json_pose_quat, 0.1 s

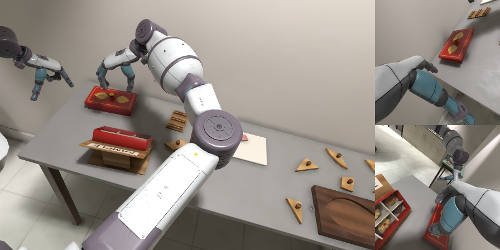R 722 197 197, -4 2 -100, -48 88 3, 70, tips 21 13 154, 34 102 155, 9 103 155. L 638 497 79, -7 2 -100, -97 22 7, 105, tips 70 38 134, 34 -130 154, 8 -44 91. Base. Camera 192 -356 802, 64 27 -72, 52 -84 14
{"right": {"position": [0.722, 0.197, 0.197], "rotation": [0.015, 0.246, -0.969, -0.012], "gripper": 0.070, "thumb": [0.021, 0.013, 0.154], "index": [0.034, 0.102, 0.155], "middle": [0.009, 0.103, 0.155]}, "left": {"position": [0.638, 0.497, 0.079], "rotation": [0.021, 0.622, -0.782, -0.029], "gripper": 0.105, "thumb": [0.070, 0.038, 0.134], "index": [0.034, -0.130, 0.154], "middle": [0.008, -0.044, 0.091]}, "base": [0.000, 0.000, 0.000]}

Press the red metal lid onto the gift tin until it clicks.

{"done": true}
